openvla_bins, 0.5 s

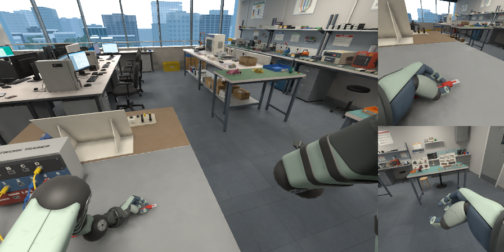R 391 137 527, 17 6 98, 98 12 -17, 19, tips 13 17 104, 13 61 105, 5 36 62, -8 34 56. L -173 330 662, 74 44 51, 27 49 -83, 2, tips 13 -29 103, 13 -51 104, 6 -36 56, -8 -33 50. Base. Camera 1517, 0 -85 -52

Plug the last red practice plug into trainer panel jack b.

128 128 128 128 128 128 61 128 128 128 128 128 128 128 128 128 128 128 128 109 102 109 129 106 117 2 128 125 127 129 131 127 128 127 126 128 128 127 128 128 128
